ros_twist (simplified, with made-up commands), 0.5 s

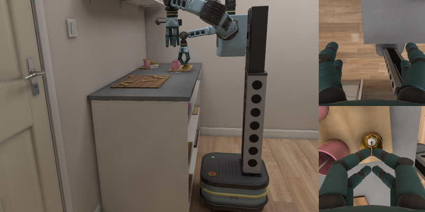R 393 -509 896, 0 0 -100, -98 20 0, 3, tips 18 -9 131, 19 10 131, -19 8 131, -19 -9 131. L 349 289 1095, 0 0 -100, 0 -100 0, 112, tips 19 66 131, 19 -66 131, -19 -66 131, -19 66 131. Base. Camera 109 1744 1171, 21 -94 -27, -98 -21 -4

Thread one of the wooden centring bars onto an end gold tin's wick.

right_twist: {linear: {x: -0.001, y: 0.000, z: 0.005}, angular: {x: 0.00, y: 0.00, z: 0.00}}
right_gripper: {position: 0.016}
right_thumb: {thumb_x: 0.000, thumb_y: -0.007, thumb_z: 0.000}
right_index: {index_x: 0.000, index_y: 0.007, index_z: 0.000}
right_middle: {middle_x: 0.000, middle_y: 0.009, middle_z: 0.000}
right_ring: {ring_x: 0.000, ring_y: -0.008, ring_z: 0.000}
left_twist: {linear: {x: 0.000, y: 0.000, z: 0.000}, angular: {x: 0.00, y: 0.00, z: 0.00}}
left_gripper: {position: 0.112}
left_thumb: {thumb_x: 0.000, thumb_y: 0.000, thumb_z: 0.000}
left_index: {index_x: 0.000, index_y: 0.000, index_z: 0.000}
left_middle: {middle_x: 0.000, middle_y: 0.000, middle_z: 0.000}
left_ring: {ring_x: 0.000, ring_y: 0.000, ring_z: 0.000}
cmd_vel: {linear: {x: 0.000, y: 0.000}, angular: {z: 0.000}}
